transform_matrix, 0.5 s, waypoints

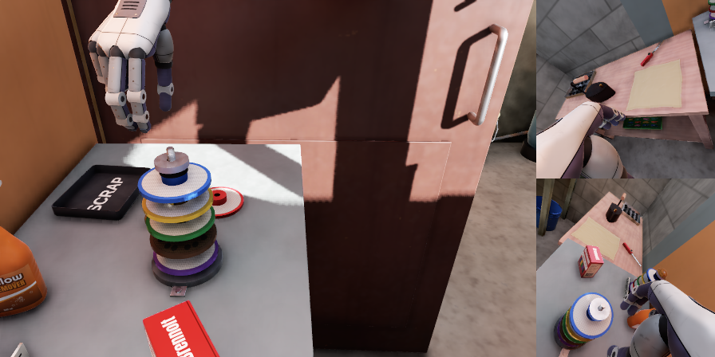R 536 -423 222, 2 1 -100, 73 68 2, 52, tips 15 13 124, 23 81 125, 6 80 126, -10 40 66, -21 39 60. L 465 208 216, 0 0 -100, -100 0 0, 96, tips 15 12 123, 21 -106 124, 4 -106 125, -13 -107 122, -28 -104 102. Base. Camera 663 61 410, -45 -73 -52, -85 53 -1
right matrix: -0.683 0.730 0.018 0.536 0.730 0.683 0.011 -0.423 -0.004 0.021 -1.000 0.222; gripper: 0.052; thumb: 0.015 0.013 0.124; index: 0.023 0.081 0.125; middle: 0.006 0.080 0.126; ring: -0.010 0.040 0.066; little: -0.021 0.039 0.060
left matrix: 0.000 -1.000 0.000 0.465 -1.000 0.000 -0.001 0.208 0.001 0.000 -1.000 0.216; gripper: 0.096; thumb: 0.015 0.012 0.123; index: 0.021 -0.106 0.124; middle: 0.004 -0.106 0.125; ring: -0.013 -0.107 0.122; little: -0.028 -0.104 0.102
base: 0.000 0.000 0.000

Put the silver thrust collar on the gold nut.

right matrix: -0.603 0.797 0.024 0.531 0.798 0.603 0.015 -0.377 -0.002 0.028 -1.000 0.202; middle: 0.006 0.081 0.126
left matrix: 0.000 -1.000 0.000 0.466 -1.000 0.000 0.000 0.208 0.000 0.000 -1.000 0.216
